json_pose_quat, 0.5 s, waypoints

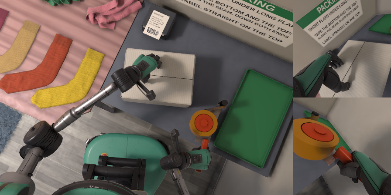R 186 -358 49, -2 -22 -98, 13 -97 21, 0, tips 37 72 95, 19 34 99, 6 30 77, -8 26 75, -19 26 79. L 493 -125 150, -4 -11 -99, -84 55 -3, 60, tips 15 -9 124, 21 -84 126, 4 -84 125, -12 -85 122, -27 -84 111. Base. Camera 269 -131 1199, 12 2 -99, 8 -100 -1
{"right": {"position": [0.186, -0.358, 0.049], "rotation": [0.108, 0.992, 0.063, -0.019], "gripper": 0.000, "thumb": [0.037, 0.072, 0.095], "index": [0.019, 0.034, 0.099], "middle": [0.006, 0.030, 0.077], "ring": [-0.008, 0.026, 0.075], "little": [-0.019, 0.026, 0.079]}, "left": {"position": [0.493, -0.125, 0.150], "rotation": [0.042, 0.474, -0.879, 0.038], "gripper": 0.060, "thumb": [0.015, -0.009, 0.124], "index": [0.021, -0.084, 0.126], "middle": [0.004, -0.084, 0.125], "ring": [-0.012, -0.085, 0.122], "little": [-0.027, -0.084, 0.111]}, "base": [0.000, 0.000, 0.000]}

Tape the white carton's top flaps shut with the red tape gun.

{"right": {"position": [0.254, -0.419, 0.132], "rotation": [0.094, 0.964, 0.221, -0.111], "thumb": [0.036, 0.084, 0.082], "index": [0.019, 0.032, 0.098], "middle": [0.005, 0.031, 0.074], "ring": [-0.008, 0.026, 0.071], "little": [-0.017, 0.024, 0.077]}, "left": {"position": [0.492, -0.123, 0.141], "rotation": [0.044, 0.474, -0.878, 0.036], "gripper": 0.061, "thumb": [0.016, -0.009, 0.124], "index": [0.021, -0.085, 0.126], "middle": [0.004, -0.085, 0.125], "little": [-0.027, -0.087, 0.109]}}
